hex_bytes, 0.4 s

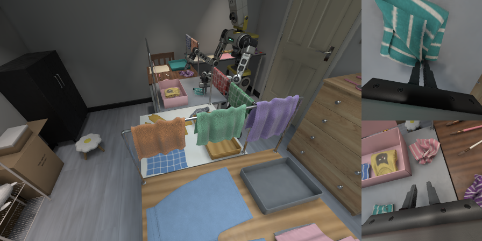R 14 624 1665, -56 82 -12, -20 1 98, 26. L 196 784 1379, 0 100 -1, 100 0 8, 11. Base. Camera 1583, -4 64 77, 100 6 0

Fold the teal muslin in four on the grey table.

800800800800800800C4880A7FD801800800800F9F800800800
